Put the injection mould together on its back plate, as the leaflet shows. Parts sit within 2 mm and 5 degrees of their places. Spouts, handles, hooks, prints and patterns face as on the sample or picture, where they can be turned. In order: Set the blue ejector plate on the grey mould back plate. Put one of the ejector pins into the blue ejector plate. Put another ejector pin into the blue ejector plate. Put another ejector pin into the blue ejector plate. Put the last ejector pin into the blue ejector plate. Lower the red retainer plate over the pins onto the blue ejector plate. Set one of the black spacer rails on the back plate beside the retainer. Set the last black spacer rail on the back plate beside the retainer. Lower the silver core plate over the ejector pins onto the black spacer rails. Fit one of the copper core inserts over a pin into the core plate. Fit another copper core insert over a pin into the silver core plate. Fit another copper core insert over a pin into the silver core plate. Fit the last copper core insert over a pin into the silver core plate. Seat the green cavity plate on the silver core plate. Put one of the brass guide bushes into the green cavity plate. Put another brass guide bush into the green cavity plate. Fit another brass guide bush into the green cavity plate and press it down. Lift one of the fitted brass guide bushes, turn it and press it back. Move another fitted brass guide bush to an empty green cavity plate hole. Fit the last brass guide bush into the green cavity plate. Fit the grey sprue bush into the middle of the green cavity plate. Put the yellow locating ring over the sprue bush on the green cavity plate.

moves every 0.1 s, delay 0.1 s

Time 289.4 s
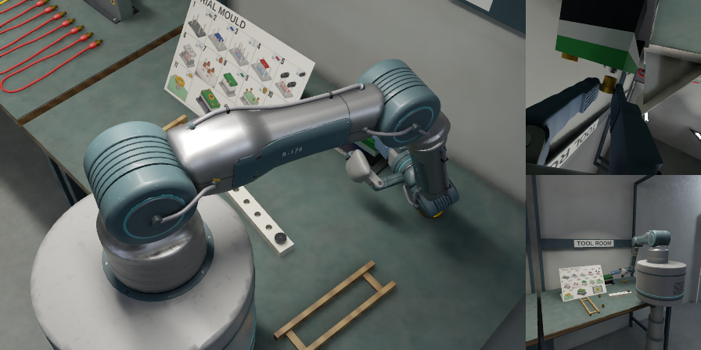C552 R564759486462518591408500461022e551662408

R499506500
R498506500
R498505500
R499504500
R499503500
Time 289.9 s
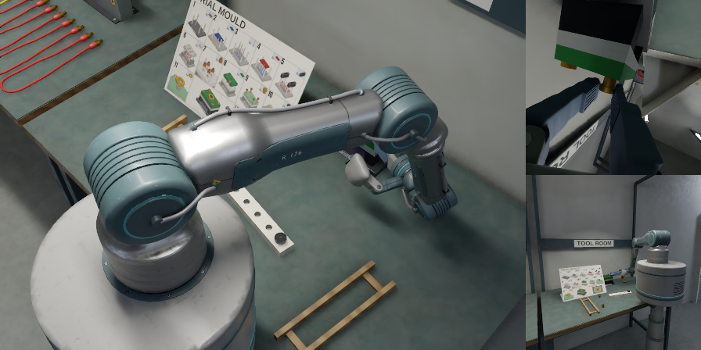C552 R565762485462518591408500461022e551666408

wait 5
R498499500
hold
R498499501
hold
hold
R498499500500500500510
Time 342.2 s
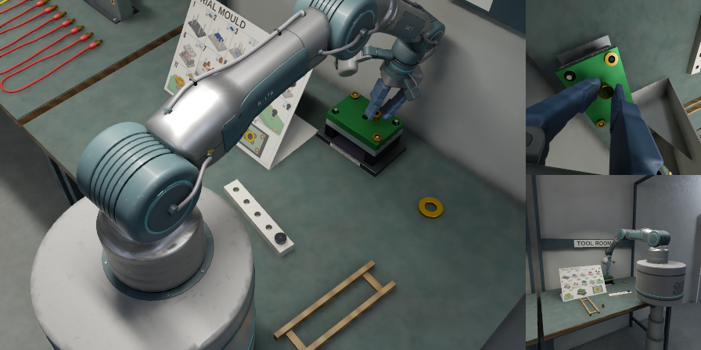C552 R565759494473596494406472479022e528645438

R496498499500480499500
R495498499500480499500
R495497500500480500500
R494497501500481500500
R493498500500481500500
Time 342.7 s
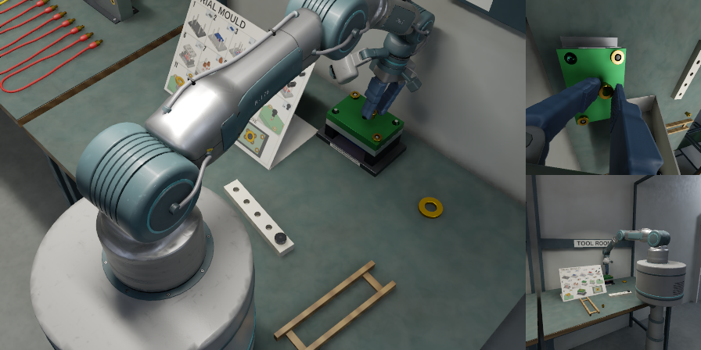C552 R563758494477596485419472448022e525648441

R491497501500481500500
R490497501500480500500
R490497502500480500500
R489497502500480500500
R487497503500481499500
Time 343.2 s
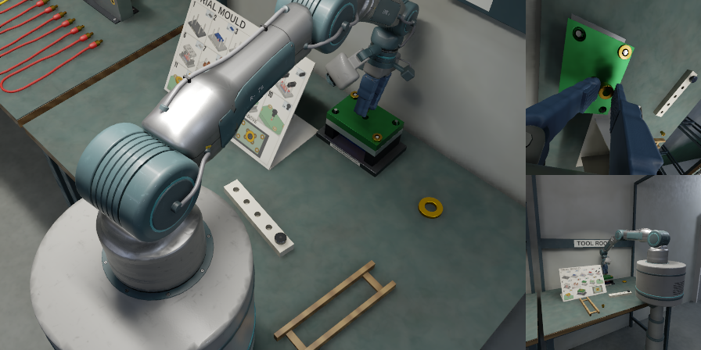C552 R558758496484596477445472422022e520646445

R486497504500481499500
R485498505500480500500
R484500506500480500500
R484501507500481500500
R483502507500482500500
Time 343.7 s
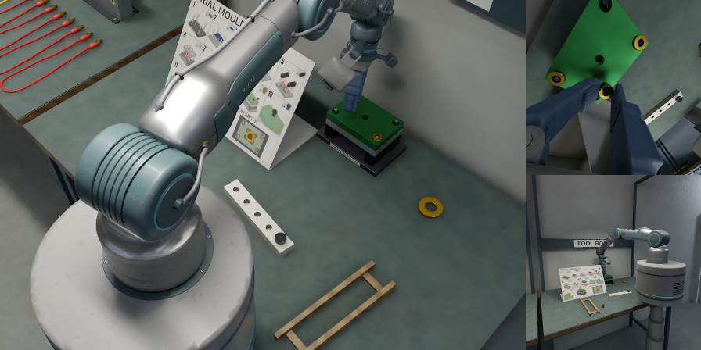C552 R551758499492596474471473408022e513643449

R485502506500484500500
R488502505500487500500
R492501504500492500500
R495501502500495500500
hold
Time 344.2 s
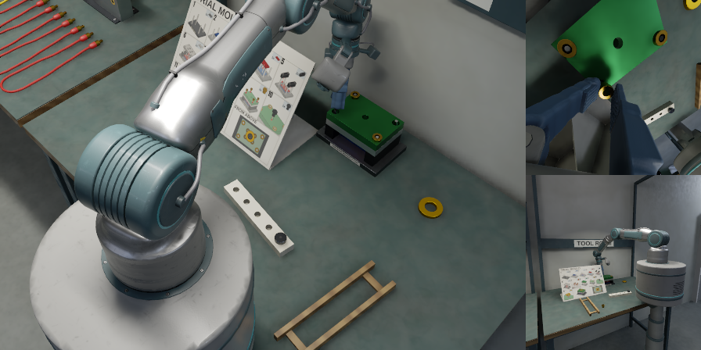C552 R546760503498596472490472404022e509644452

R499498499501499500500
R499498498
hold
hold
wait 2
R501498498
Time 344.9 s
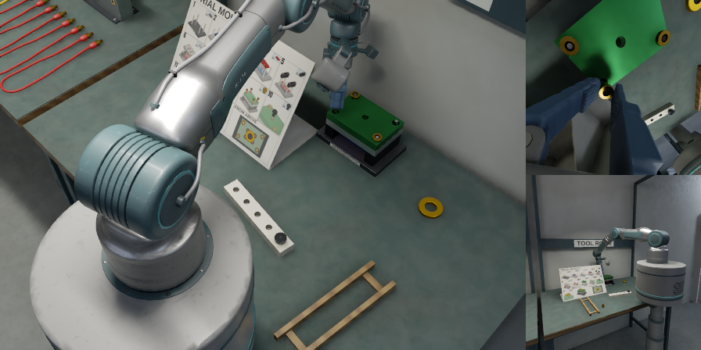C552 R545760503498596473491473404022e508643452

hold
hold
hold
R499500498
R499501498499500500500
R499504498
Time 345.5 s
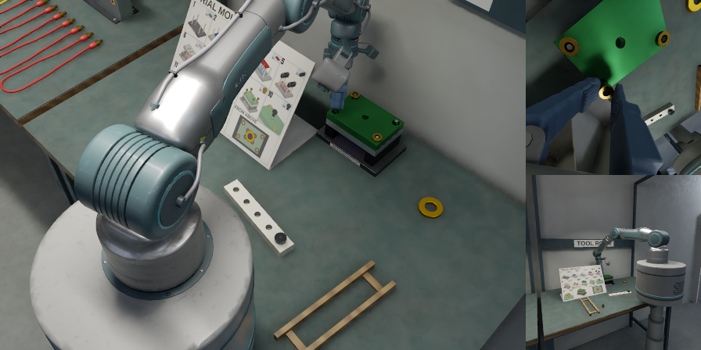C552 R546760503498596472491472404022e508644452

R499505498499500501500
R500506498
R500504498
R500503498
R499502498
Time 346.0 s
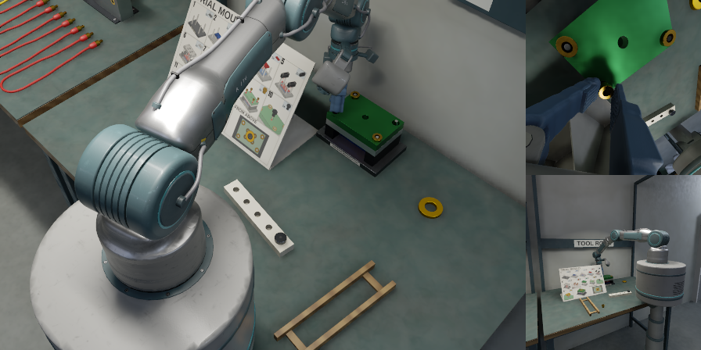C552 R546763503497596471491471405022e509648452

hold
R500501498
hold
R500501498
hold
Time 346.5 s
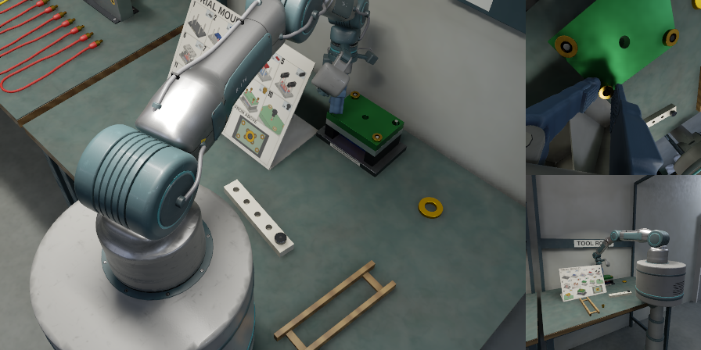C552 R546764503497596471491471405022e509649452

hold
hold
R500498498
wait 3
R500499498500500500510
R500499498500500500505
hold
hold
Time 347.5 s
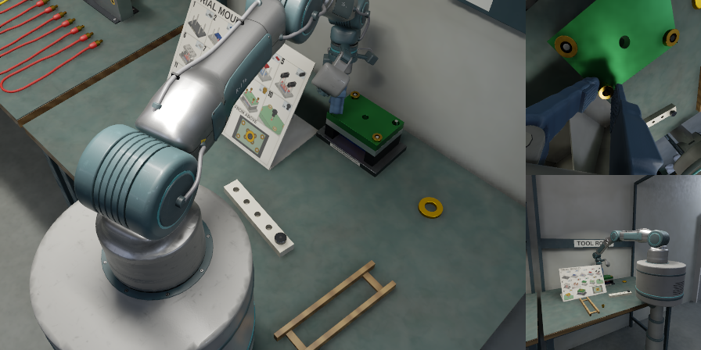C552 R546764502497596471491471405027e509649452

R500497499
R499494498
R499490498
R499486498502500499500
R500486500506500499500
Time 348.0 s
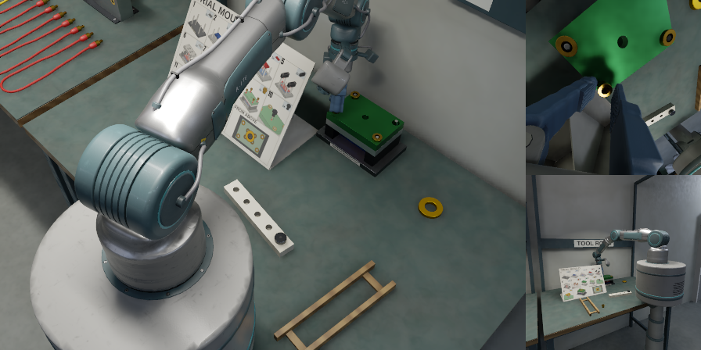C552 R545761503497596473491473404027e509645452

R500491504512500499500
R501498507516500498500
R501501509517500498500
R501502508515500498500
R501504505510500499500
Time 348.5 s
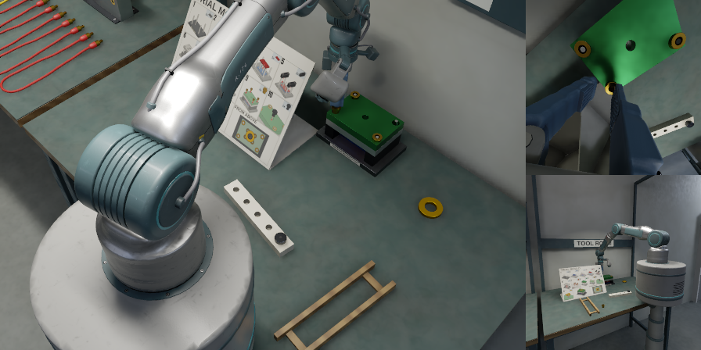C552 R546761507500600498491498400027e510631448

R500507501
R500508499
R499508499
R499510498
R500513498
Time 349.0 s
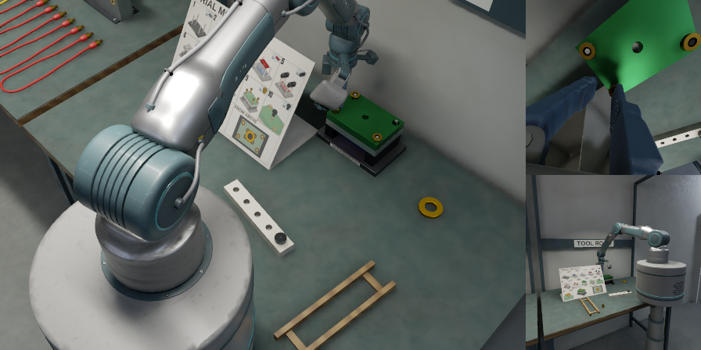C552 R546763507500600500491500400027e510633448

R500515498
R500516498
R500517498
R500517498
R500518498
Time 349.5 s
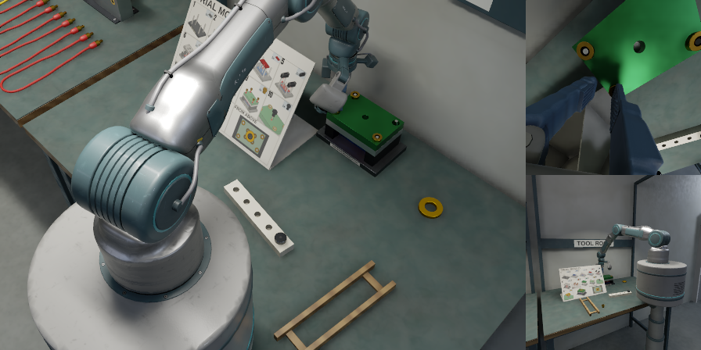C552 R546765507500600500491500400027e511636449

R500519498
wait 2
R500515498
R500510498
R500501497
R500491493501500500507
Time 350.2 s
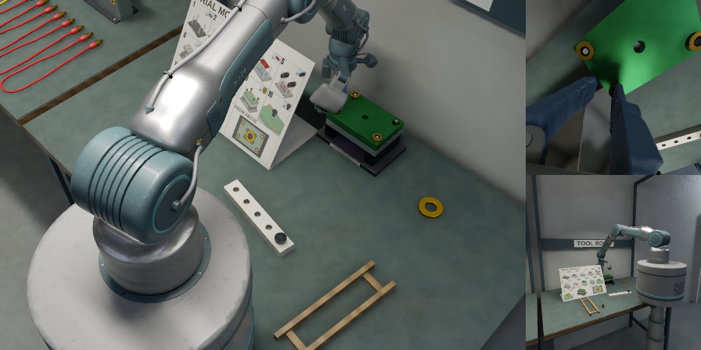C552 R546765507500600499491499400027e510635449

R500485481
R498481466500499499500
R494486453
R489492447498498500500
R480499447
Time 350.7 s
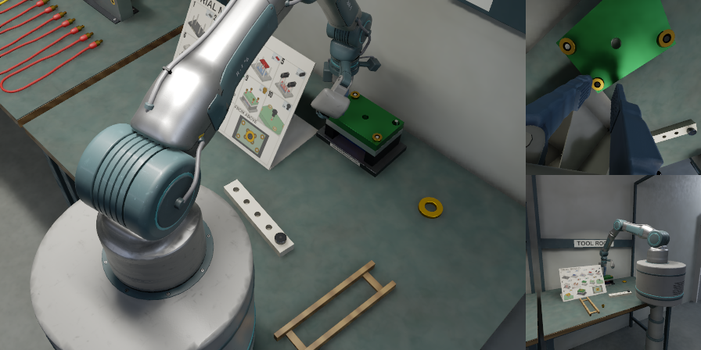C552 R545760493501600500492500400034e512619443

R472502451497498500500
R463505458497498500500
R456506465498498500500
R451508471498498501500
R448509476498498501500
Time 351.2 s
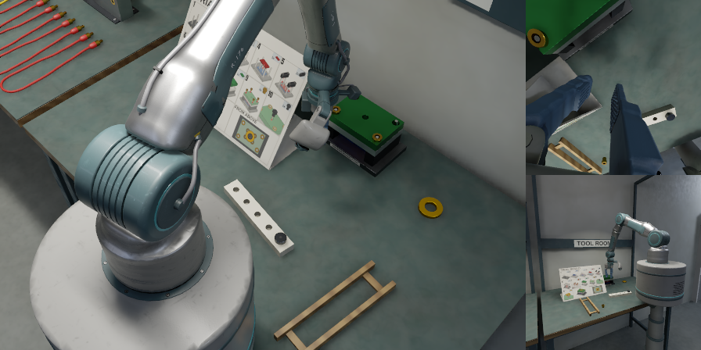C552 R528762472501600497495497400034e506610442

R446510482498498500500
R445510485498498500500
R444510488
R444511490499499501500
R444511491499498501500
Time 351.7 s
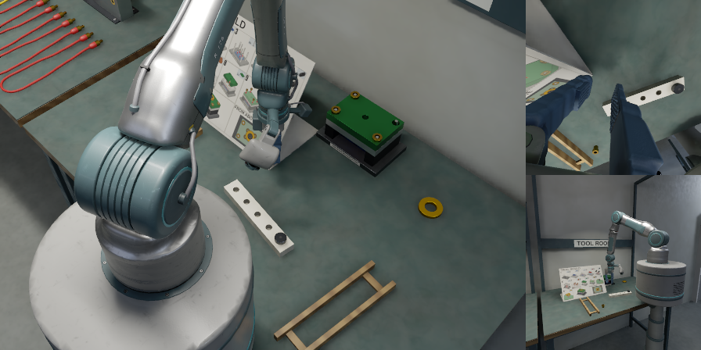C552 R500767464501600494498494400034e490610449

R444511492
R444510494499499501500
R444510494499499500500
R444511494499498500500
R444511493
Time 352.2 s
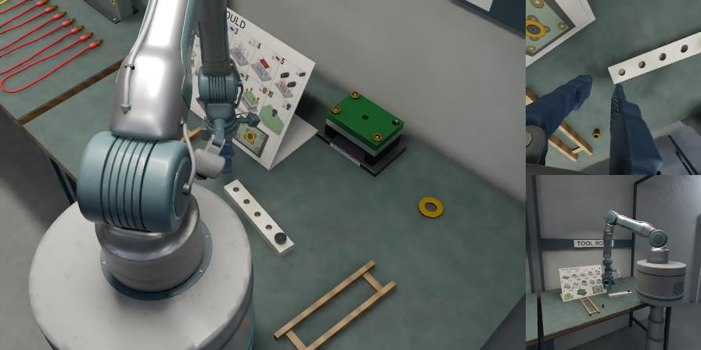C552 R472773462501600492501492400034e467615456

R444511493499499501500
R445511493499499501500
R448511493499499501500
R453509494500499501500
R461507495500499501500
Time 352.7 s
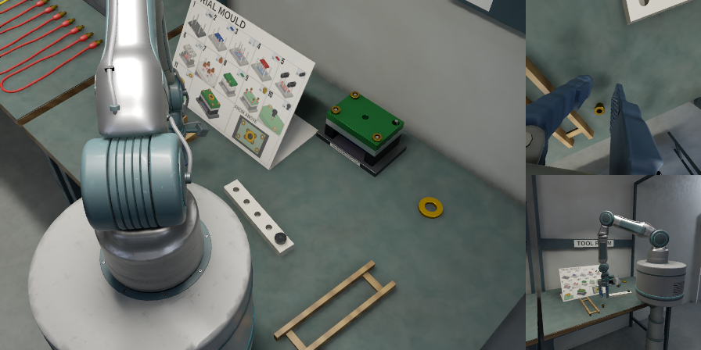C552 R445779458501600490503490401034e443621457

R469505496499499501500
R479503498
R488501499
R495500499
hold
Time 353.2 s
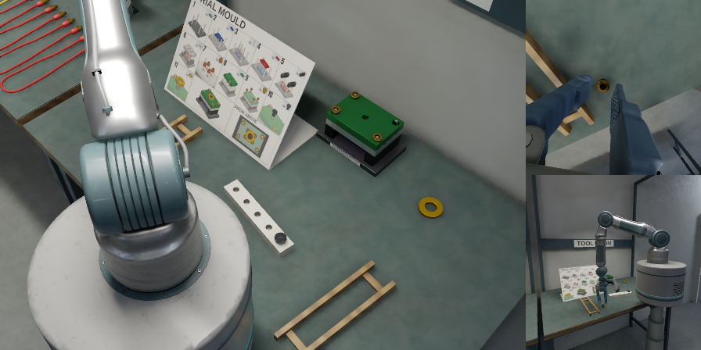C552 R433782457501599489504489401034e434623456

hold
hold
hold
R500501498
R500504499
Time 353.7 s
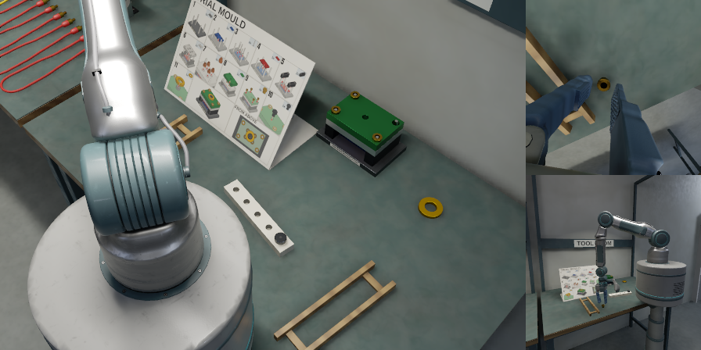C552 R433782457501599489504489401034e434623456

R500508499
R500510500501500500500
R500512499
R500512499
R500509499
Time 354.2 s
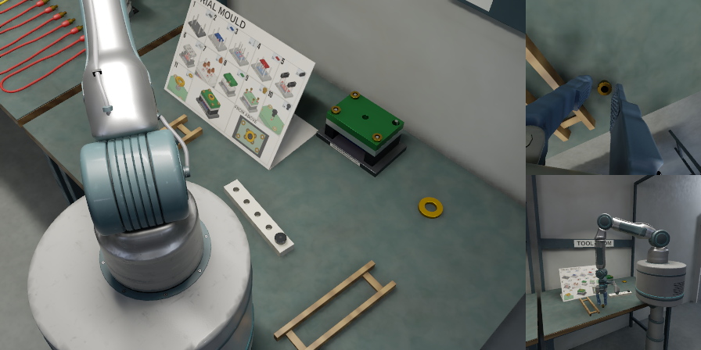C552 R433787457501599490504490401034e433629458

R500506500
hold
R500500499
hold
R500499498500500500483
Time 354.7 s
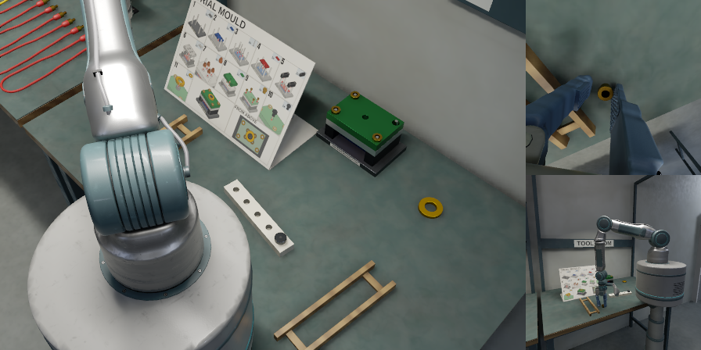C552 R433790458501599490504490401034e433630458

hold
hold
hold
hold
hold
R500499498500500500492
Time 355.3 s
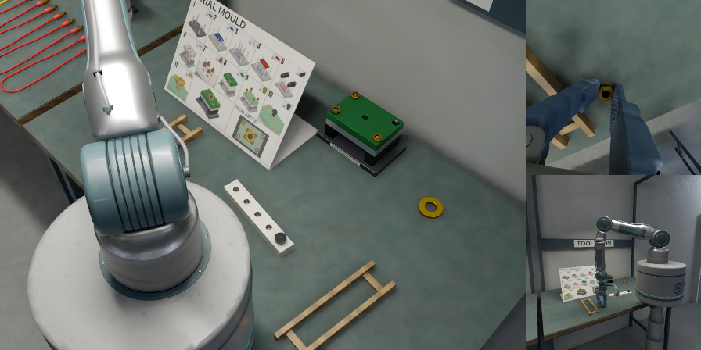C552 R433790458501599490504490401023e433630458

hold
hold
R500495498
R501491498
R506486499
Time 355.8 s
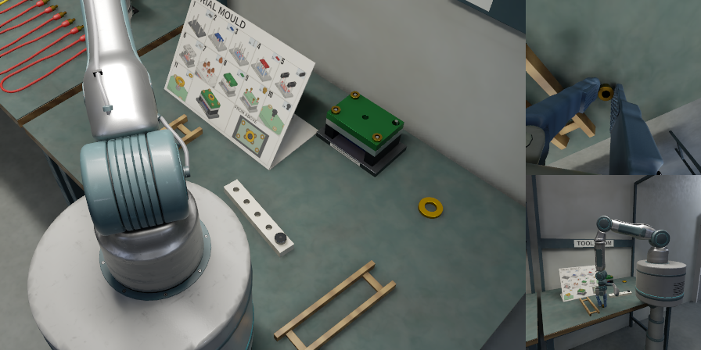C552 R433788458501599490504490401023e434629458

R515484500500501500500
R530484501500502500500
R543486501500504500500
R551487501500504500500
R554487501500504500500
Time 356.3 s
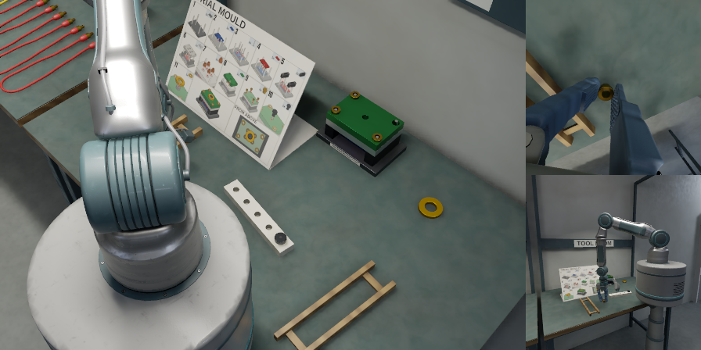C552 R446782459500599490500490401023e449622459

R554488500500504499500
R554488501500505499500
R554488502500505499500
R554487503500504499500
R554487504500504499500
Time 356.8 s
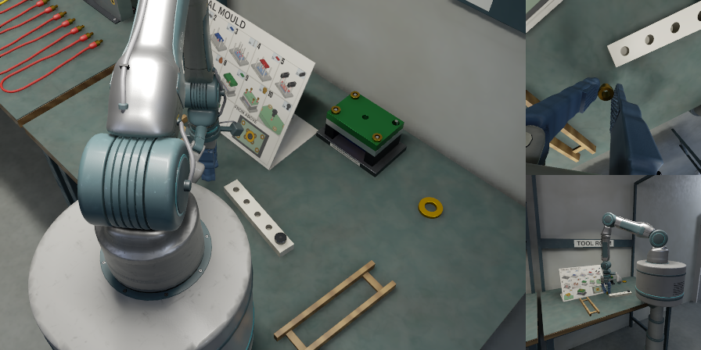C552 R473776460499599489493489401023e474617456

R554487505500504499500
R554487506500505500500
R554487507500505500500
R554487508500505499500
R554487508500505499500
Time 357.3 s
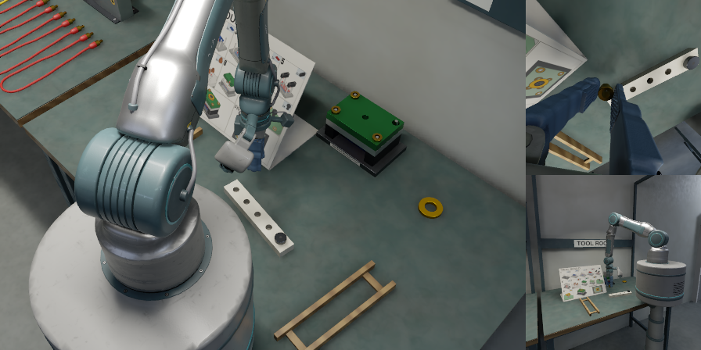C552 R501770464498599489485489402023e495613449

R553487509500505499500
R553488511500505499500
R553489513500505499500
R552489514500505500500
R551489516500506500500
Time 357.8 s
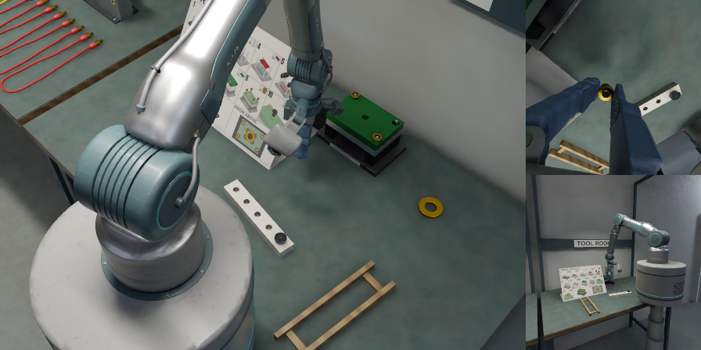C552 R528765470497599489476489404023e509615442

R551489518500506499500
R550491520500506499500
R549492521500506499500
R549494523501507499500
R549496524501507499500
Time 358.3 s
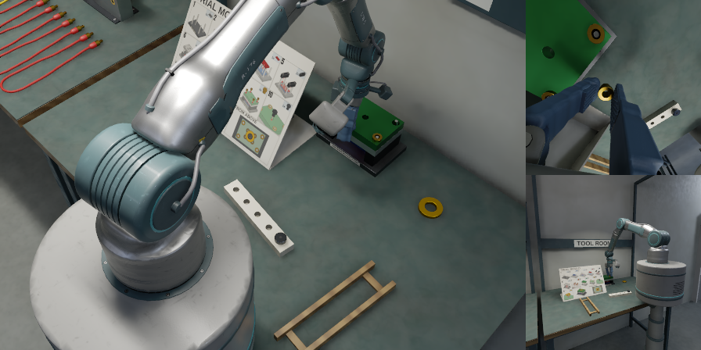C552 R556761482496599489465488407023e519625440

R547498523501506500500
R546500522500506500500
R539501518501505499500
R532502514501504499500
R522501509501503499500
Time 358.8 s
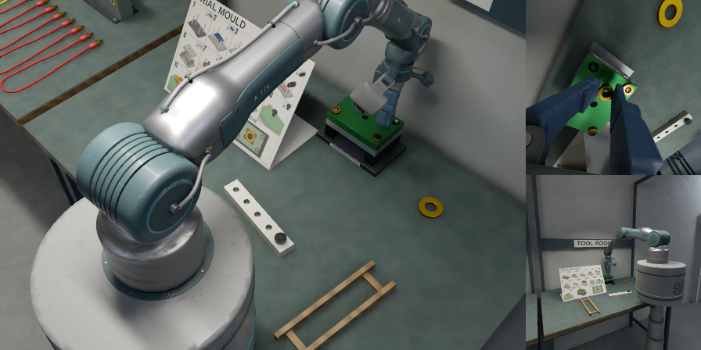C552 R576761492494599489456487411023e527646439

R513500504
R505499501
hold
hold
R499498499
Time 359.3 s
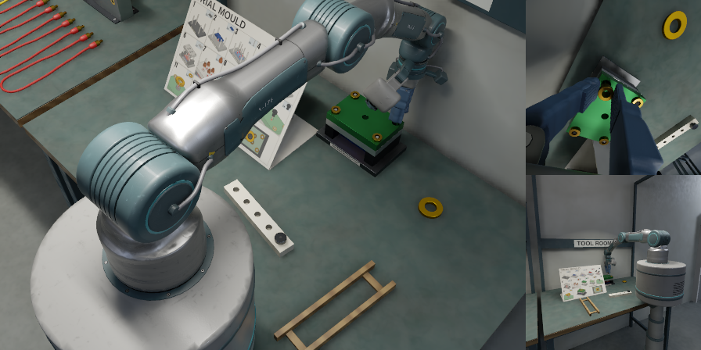C552 R581762494494599489455488412023e528652439

hold
R499499498
R499500498
R499502498500501499500
R499503498
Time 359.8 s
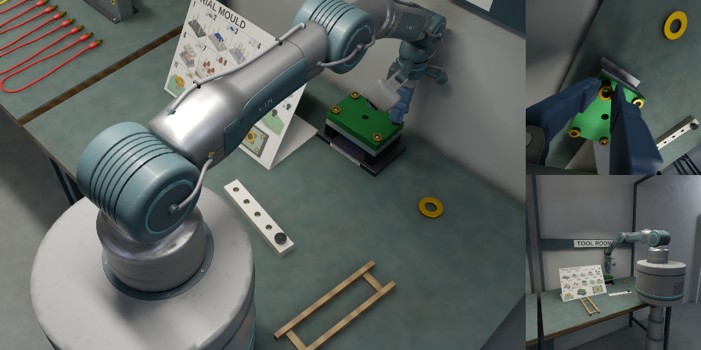C552 R581763494495599489454488412023e528653439

R498504498
R499504498
R499504498
R499503498
hold
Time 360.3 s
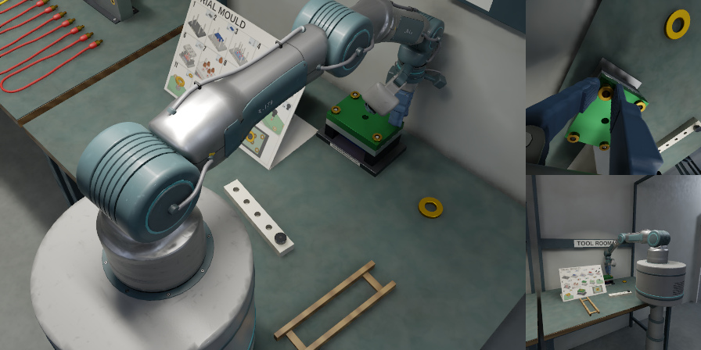C552 R581765494495599489454488412023e528655439

R499500499
R499500499
R499501499
hold
hold
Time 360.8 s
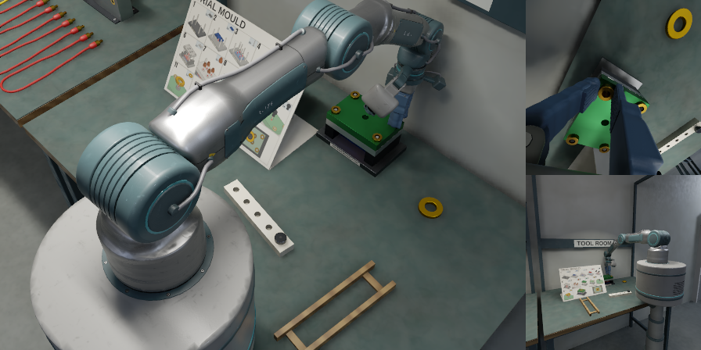C552 R581766494495599489454488412023e528656439

R499499498
hold
hold
R499498499
hold
hold
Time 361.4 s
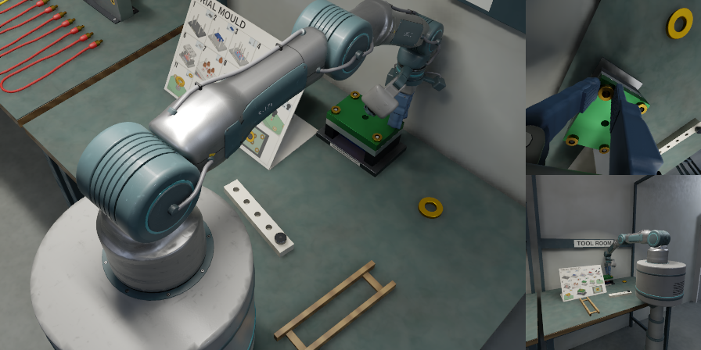C552 R581766494495599489454488412023e528656439

R499498499500504500500
R498498499500507500500
R498498499500511500500
R497498500500515500500
R497499500500517500500
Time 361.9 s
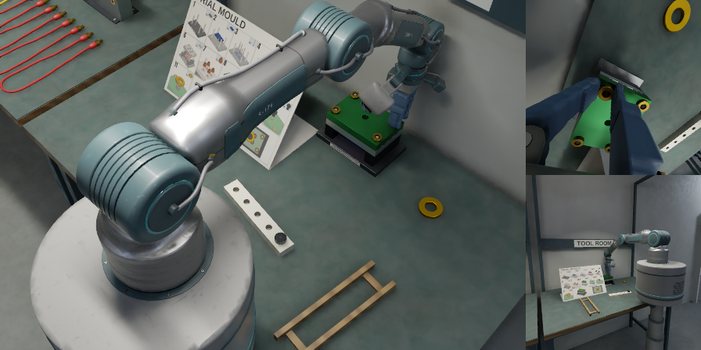C552 R581766494493599489441487420023e528657438

R497499500500517500500
R498498500501517500500
R498498500501517500500
R498498500501516500500
R498498500500516500500
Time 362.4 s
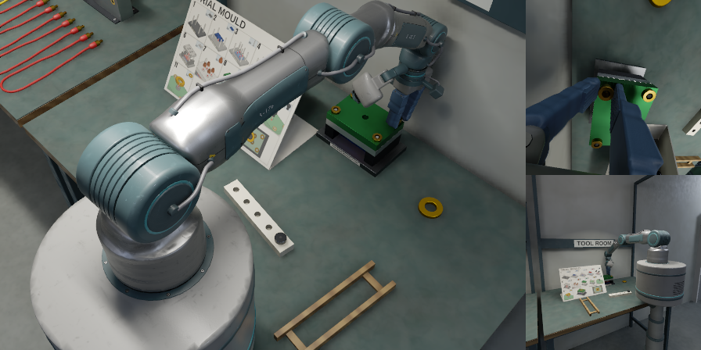C552 R580766495490599492419488443023e529657438

R498498500500517500500
R498498500500517499500
R498498500501516499500
R498498501500516500500
R498498500500517500500
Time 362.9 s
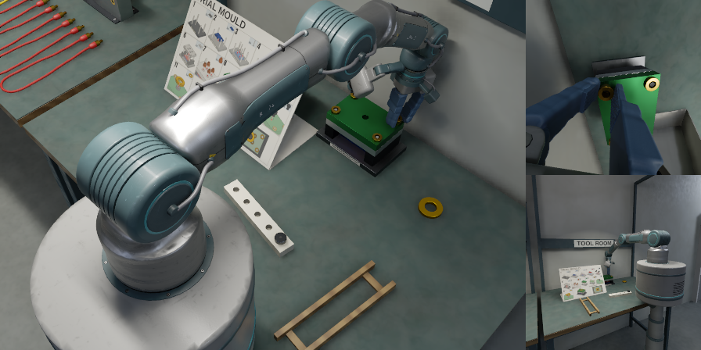C552 R580766495489599495407488466023e529656437

R498499501500517500500
R498498500501517500500
R498498500501516500500
R499498500501516500500
R499498501500516500500
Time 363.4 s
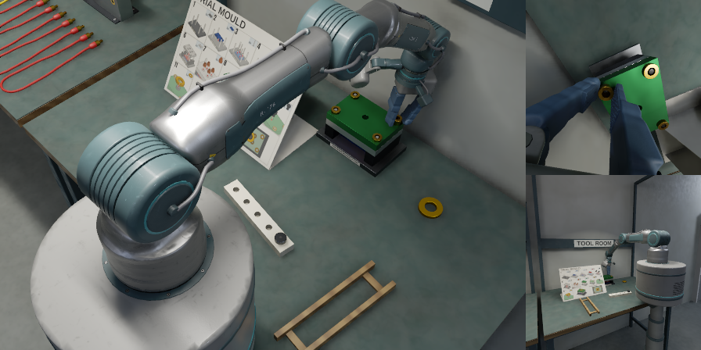C552 R580766496488599499401488495023e530654437

R499499501500517500500
R499499501500517500500
R499498500501517500500
R499498500500516500500
R499498500500516500500
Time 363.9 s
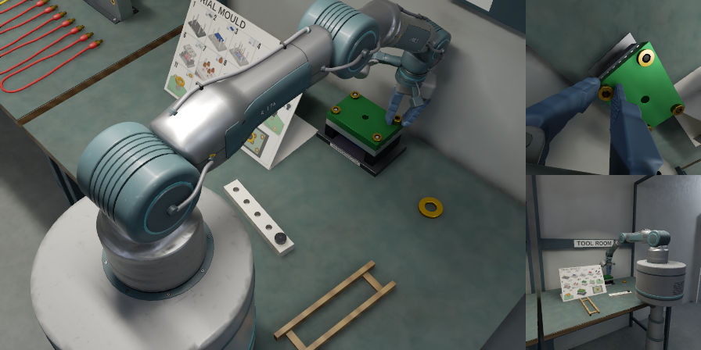C552 R580766497488599503404488524023e530653437

R499499501500516500500
R499498501501517500500
R499498500500517500500
R499497500500516500500
R500499500500515500500
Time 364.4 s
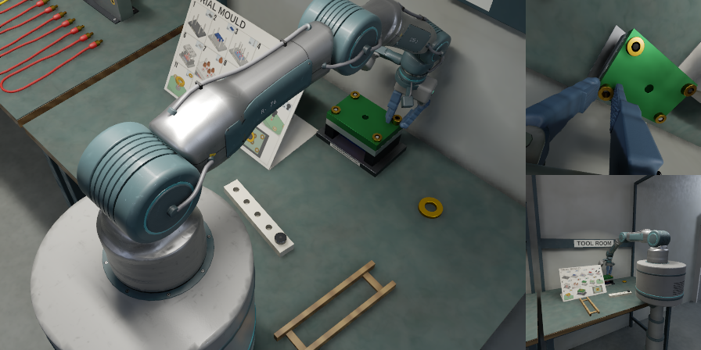C552 R580766498490599506416488553023e530651436

R499499500500511500500
R499498500500507500500
hold
hold
hold
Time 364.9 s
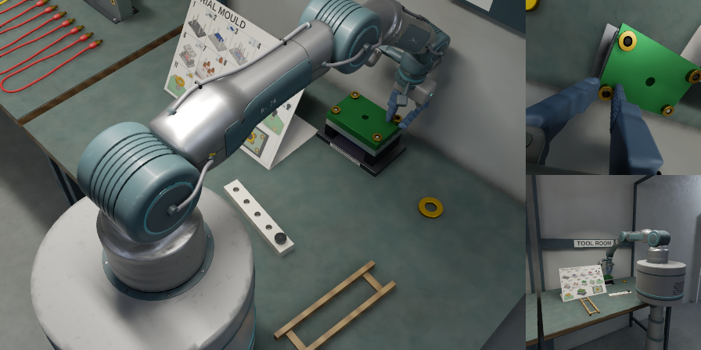C552 R580766498490599507421488561023e530650436

R499496499
R499494499
R498490499501501500500
R498488498501502500500
R495489496500506500500
R492494493499511500500
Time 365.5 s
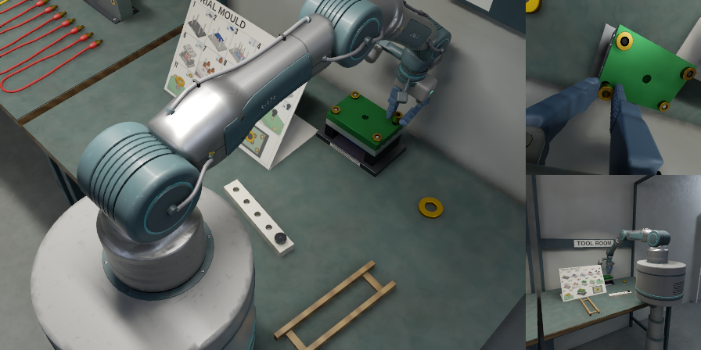C552 R579763498490599508424488563023e530645436

R490497491500515500500
R488500489500517500500
R489502489500517500500
R490503490500515500500
R494504494500509500500
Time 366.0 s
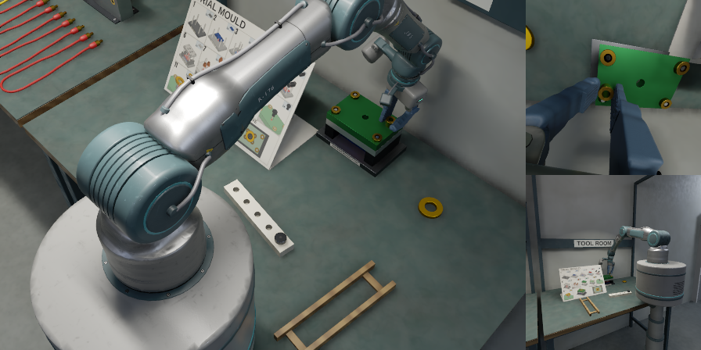C552 R575764494493599510444488582023e529636435

R497503497500504500500
R499503499
R499501499
hold
hold
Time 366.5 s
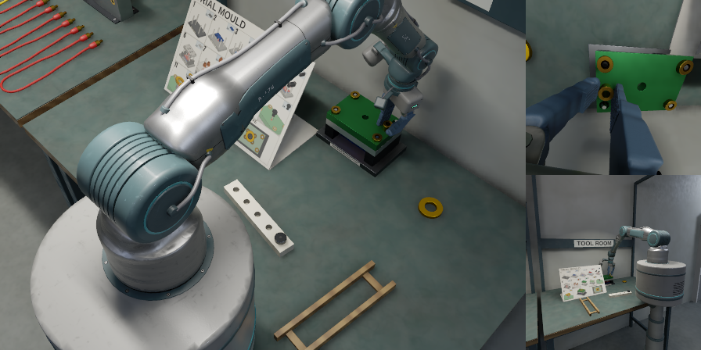C552 R574765493493599510447488584023e529637435

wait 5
R499499500
hold
hold
hold
R499499499500500500511
hold
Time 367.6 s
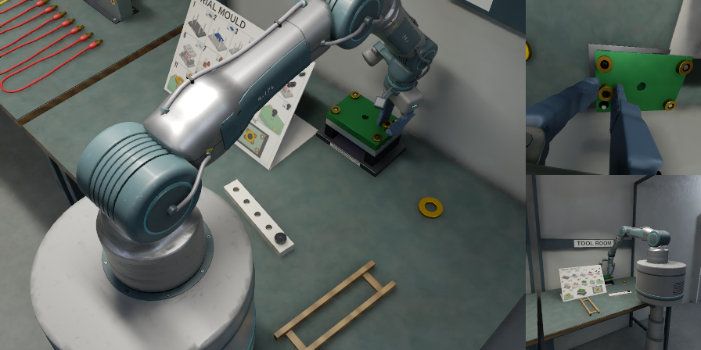C552 R574765493493599510447488584030e529637436

hold
hold
R498498499500499499500
R498497499500496499500
R497497499500491499500
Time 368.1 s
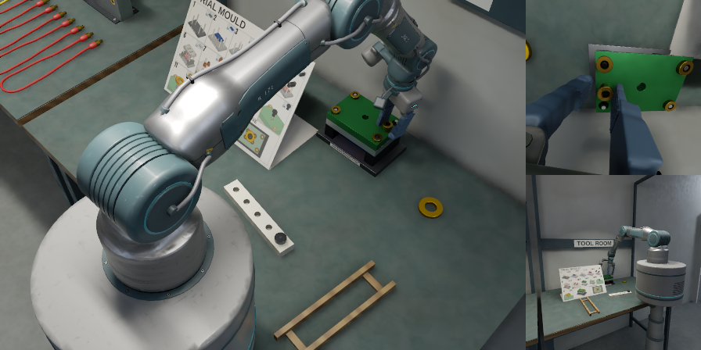C552 R574765493494599509445489583034e528637436

R497496499499486499500
R496496499499482499500
R496496499499481500500
R496497499500480500500
R497498498500480500500
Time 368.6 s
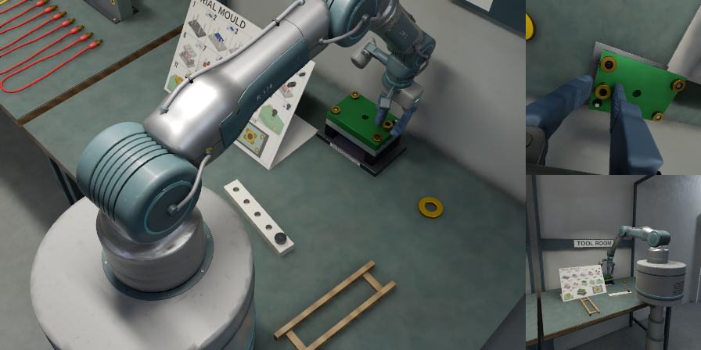C552 R572764493492599506423490563034e528637436

R498499497500479500500
R498499496500479500500
R498499496500480500500
R498498496500480500500
R498499496500480500500
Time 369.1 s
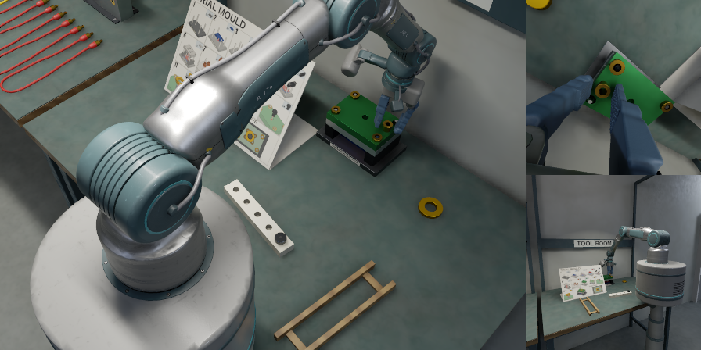C552 R572764492490599503406490531034e528638437

R498499496500480500500
R498499496500480500500
R499498496500479500500
R499498496500479500500
R500499496499480500500
